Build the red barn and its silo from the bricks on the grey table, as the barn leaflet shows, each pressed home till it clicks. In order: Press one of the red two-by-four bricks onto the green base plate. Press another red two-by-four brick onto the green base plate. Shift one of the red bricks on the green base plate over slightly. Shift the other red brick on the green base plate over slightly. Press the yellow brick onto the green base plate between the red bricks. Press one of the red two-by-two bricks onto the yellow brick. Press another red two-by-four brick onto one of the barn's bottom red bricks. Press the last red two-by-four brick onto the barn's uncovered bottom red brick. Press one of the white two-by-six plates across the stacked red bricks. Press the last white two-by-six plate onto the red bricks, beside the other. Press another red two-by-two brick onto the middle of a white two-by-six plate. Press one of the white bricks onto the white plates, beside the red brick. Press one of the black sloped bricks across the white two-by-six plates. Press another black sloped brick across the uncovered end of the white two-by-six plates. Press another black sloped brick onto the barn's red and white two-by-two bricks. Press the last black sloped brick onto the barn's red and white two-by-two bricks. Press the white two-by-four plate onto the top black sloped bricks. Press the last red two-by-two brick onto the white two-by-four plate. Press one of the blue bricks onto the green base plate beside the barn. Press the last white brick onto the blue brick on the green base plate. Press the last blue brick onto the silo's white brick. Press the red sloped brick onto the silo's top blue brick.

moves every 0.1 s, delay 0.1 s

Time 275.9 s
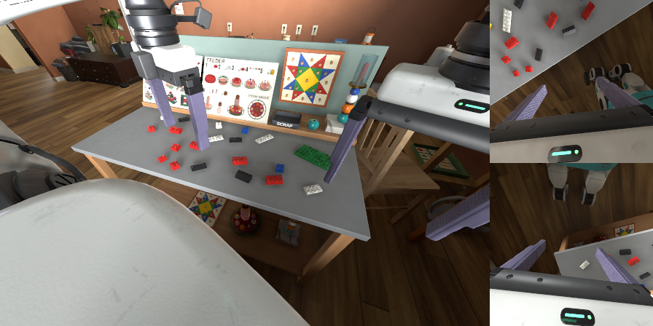C543 R550556287500600500426500568128e595500228 L466557333500600500574500433128e397505309 E543544

hold
E492500
E472500
E442500
E409500
E381500
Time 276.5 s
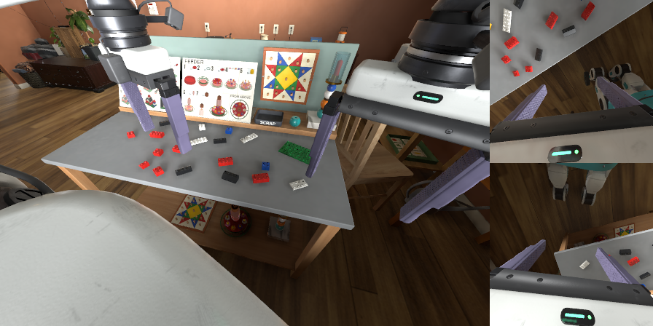C543 R541556293500600500417500556128e594500241 L451557327500600500583500444128e386505293 E534544

E360500
E349500
E347500
E356500
E375500
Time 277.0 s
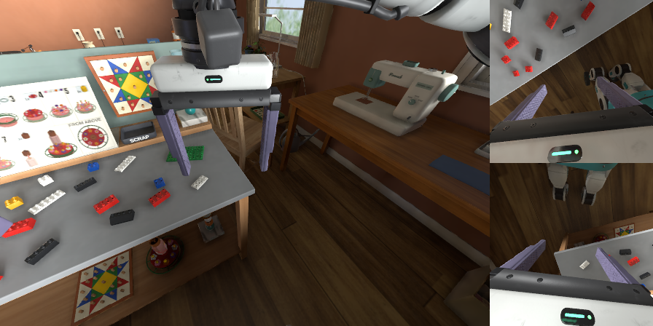C543 R486556304500600500401500483128e560500303 L398557265500600500599500517128e374505196 E491544

E403500
E437500
hold
hold
hold
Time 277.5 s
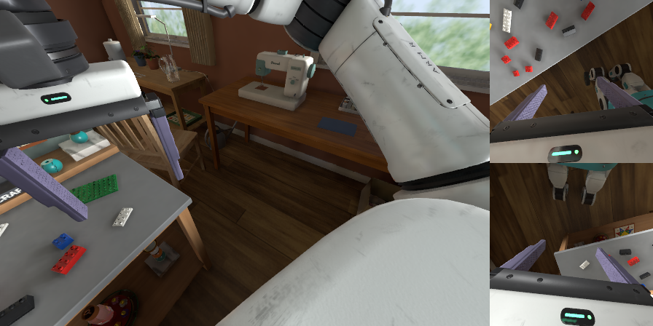C543 R457556291500600500417500444128e524500320 L392557219500600500583500556128e400505146 E466544

hold
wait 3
B500500502
B500500507
B500500515
B500500522
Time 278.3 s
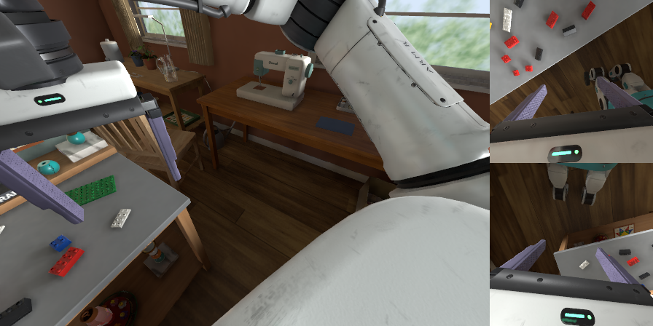C544 R456556290500600500418500443128e524500321 L392557219500600500582500557128e400505145 E466544

L500500499 B500500529
B500500536
B500500543
R499500499 B500500549
B500500555
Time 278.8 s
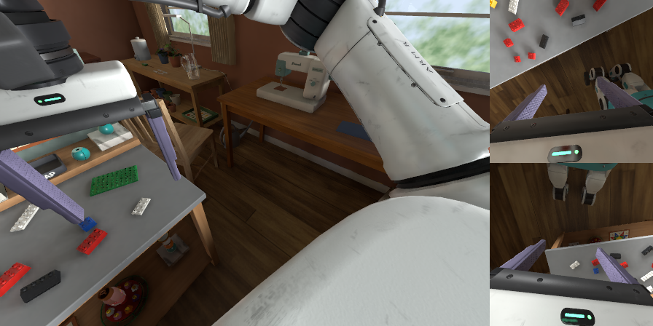C544 R456556290500600500418500443128e524500321 L393557218500600500582500557128e400505145 E466544

L500500499 B500500561
B500500565
B500500569
B500500573
B500500577
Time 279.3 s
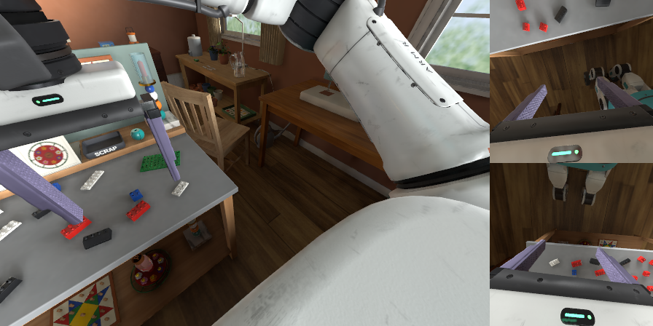C543 R456556290500600500418500443128e523500320 L393557218500600500582500557128e400506145 E466544

B500500580
B500500581
B500500582
B500500583
L500500499 B500500584
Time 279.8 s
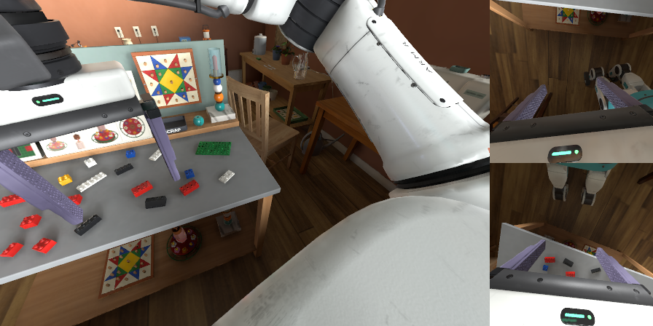C543 R456556290500600500418500443128e523500320 L393557218500600500582500557128e400506145 E466544

B500500583
B500500581
B500500579
R500500500 B500500577
B500500574
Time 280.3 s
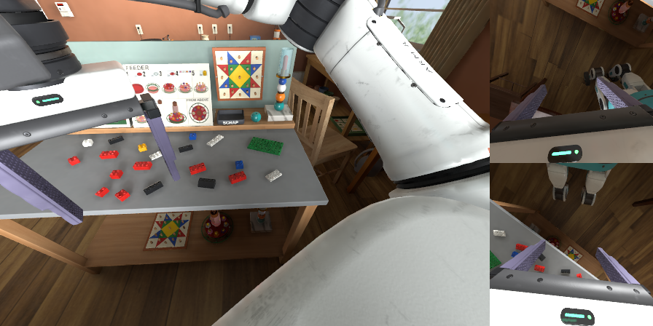C543 R456556290500600500418500443128e523500320 L393557218500600500582500557128e400506145 E466544

B500500570
L500500501 B500500566
B500500561
B500500555
B500500549
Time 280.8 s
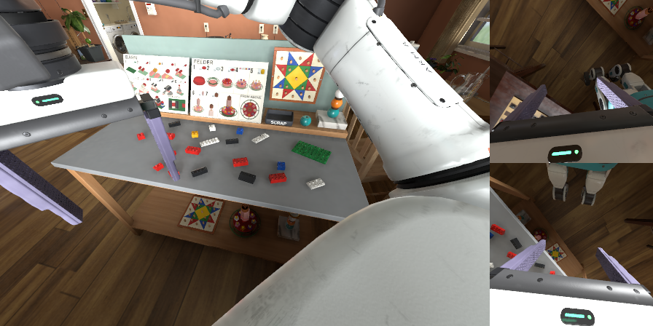C543 R456556290500600500418500443128e523500320 L392557218500600500582500557128e400506145 E466544

B500500543
B500500537
B500500530
R501500501 B500500523
L500500501 B500500515
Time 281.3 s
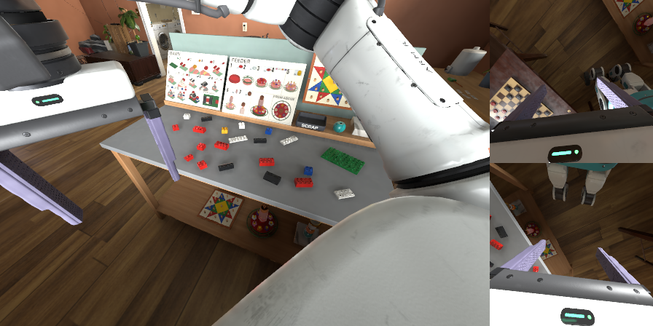C543 R456556290500600500418500443128e523500320 L392557218500600500582500557128e400506145 E466544

B500500508
B502500502
B509500500
L500500501 B520500500
B531500500
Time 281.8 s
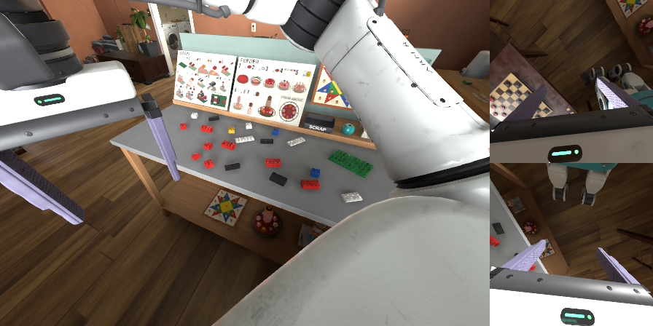C543 R456556290500600500418500443128e523500321 L392557219500600500582500557128e400506146 E466544

B540500500
B548500500
B554500500
B560500500
B564500500
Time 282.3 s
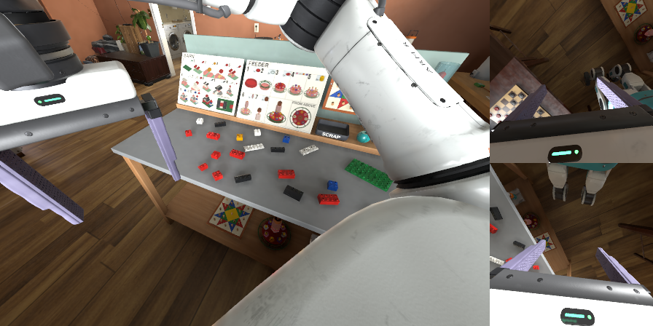C543 R456556290500600500418500443128e524500321 L392557219500600500582500557128e400505146 E466544

B567500500
B567500500
B566500500
B564500500
B560500500
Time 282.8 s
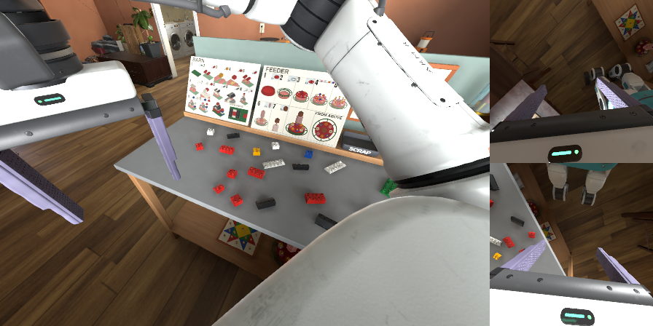C544 R456556290500600500418500443128e524500320 L393557219500600500582500557128e400505145 E466544

B554500500
B547500500
B538500500
B529500500
B520500500
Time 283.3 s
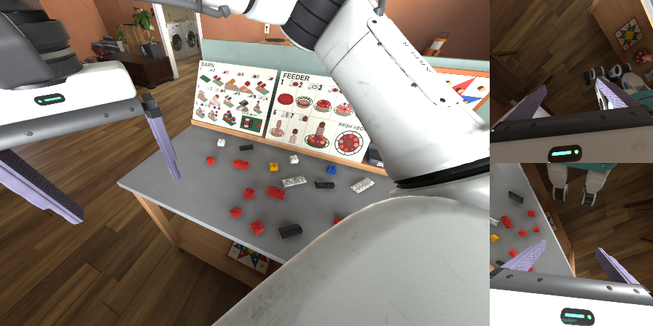C544 R456556290500600500418500443128e524500320 L393557219500600500582500557128e401505145 E466544

B510500500
hold
hold
hold
hold
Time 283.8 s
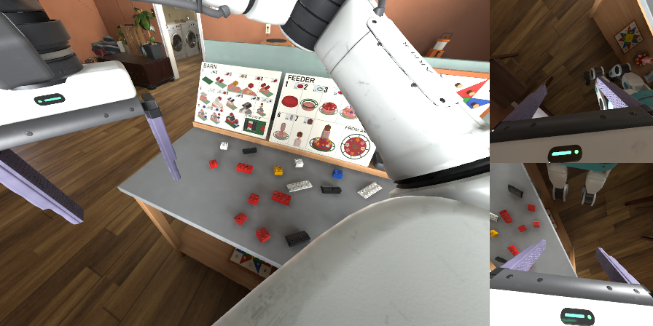C543 R456556290500600500418500443128e524500321 L392557219500600500582500557128e400505146 E466544

R508512517500506500460
R518523535500511500460
R524530546499514500460
R525533549500516500500
R526535550501517500470e536518516
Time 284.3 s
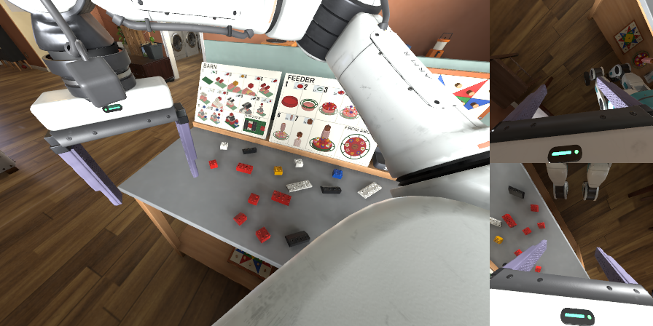C544 R462564303500600499411500455112e533506327 L392557219500600500582500557128e400505145 E466544

R526534550501516500500e536518513
R526534550500516500500e532519510
R526535550500516500500e529519508
R525535550500516500500
R525535550501516500500
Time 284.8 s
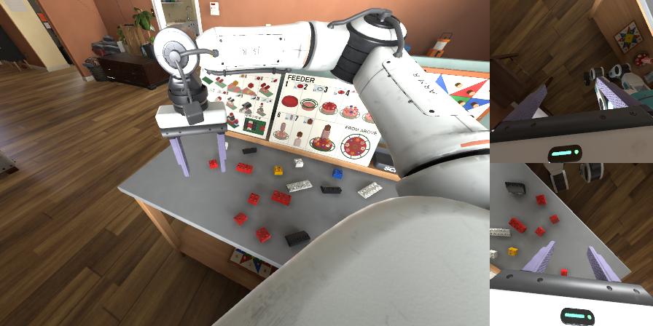C544 R476584330500600499401500485082e552516334 L393557219500600500582500557128e400505145 E466544

R526536550501517499500
R525536549501516500500
R525536549501516500500
R525536548501516500500
R522536544501514500500
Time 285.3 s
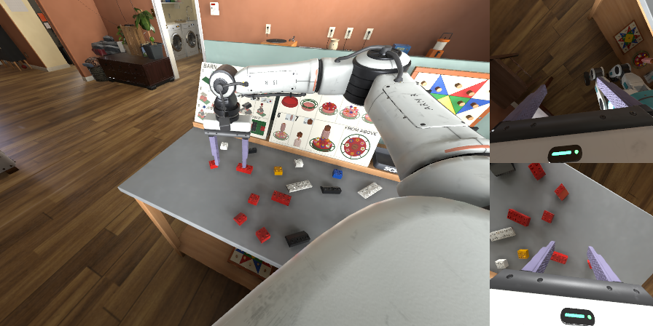C543 R490603357500600499401500516082e562528336 L393557219500600500582500557128e400505145 E466544

R519534539501512500500
R514527528501509500500e497510501
R508519517501506500500
R503509508
hold
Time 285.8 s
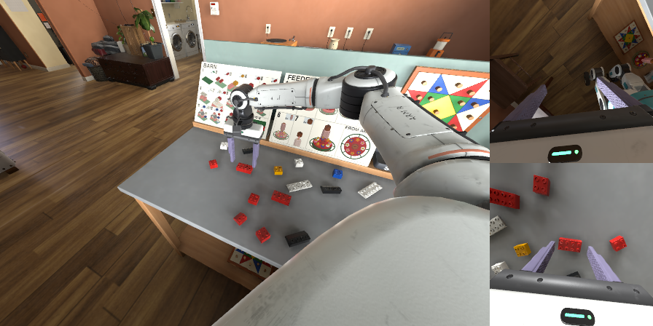C544 R499619375500600500406500535082e562535337 L392556219500600500582500557128e400505145 E466544

hold
R499500500500500500500
hold
hold
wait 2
R502502498500499500500
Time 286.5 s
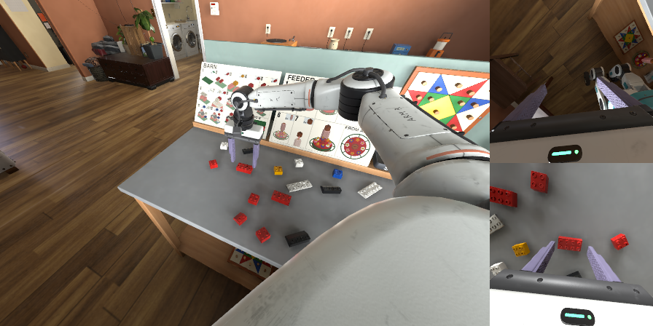C543 R499620376500600500407500536082e561535337 L392557219500600500582500557128e400505146 E466544

R503506496
R503513496
R501517498
R500514500
R500508501500499500460
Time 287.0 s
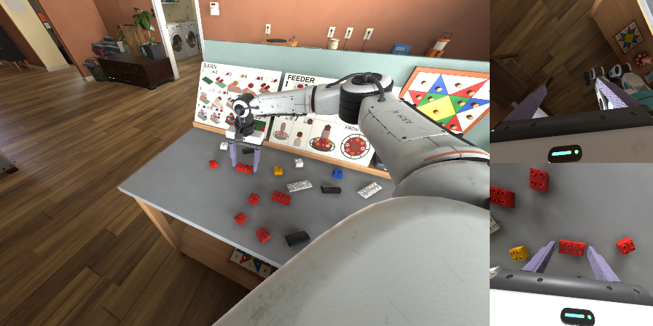C543 R500626374500600500406500535082e562537337 L393557219500600500582500557128e400505146 E466544

R500503500500499500460
R500501500500500500460
R500500500500501500460
R500500500500500500490
R500500500500500500490
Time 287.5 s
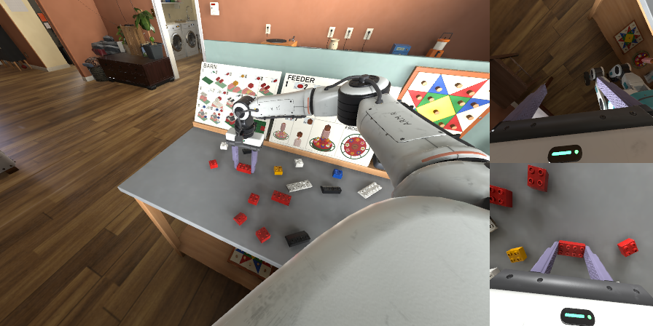C543 R500627374500600500406500534063e562538337 L393557219500600500582500557128e400505146 E466544

R500497500500500500490
R501484501500501500500
R503471503500504500500
R514475509500514500500
R524487515500524500500
R527497517499526500500
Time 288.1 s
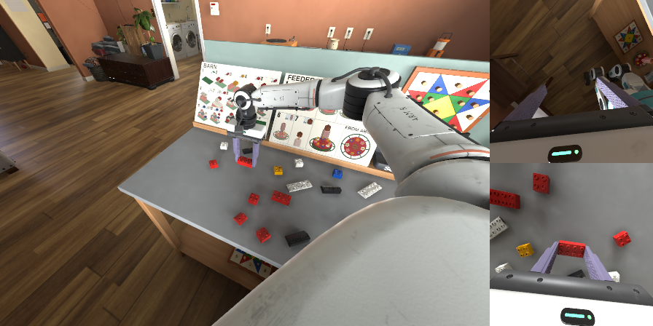C543 R503618376500600500410500543063e565535337 L393557219500600500582500557128e401505146 E466544

R523500515500523500500
R516503511500517499500
R511504508501511499500
R506503504501505500500
R502501501
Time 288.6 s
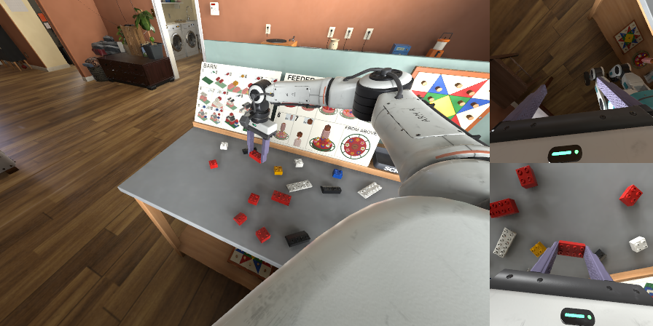C543 R514618383501600500432501573063e569535336 L393557219500600500582500557128e400505146 E466544

hold
hold
hold
hold
B499500497
B499500490
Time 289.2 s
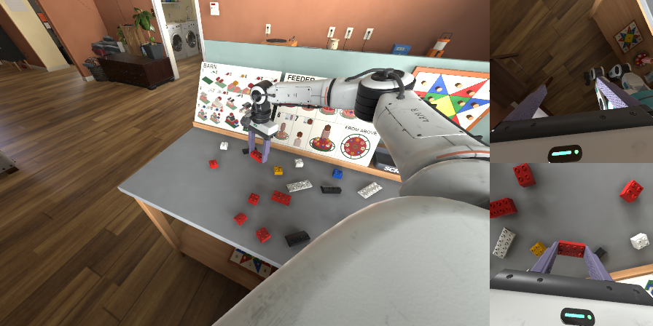C543 R514619384500600500433500574063e570535335 L393557219500600500582500557128e400505145 E466544

B500500479
R501500500 B501500468
R501501501 L500500501 B500500457
R502500500499501500500 L500500501 B500500448
B500500440
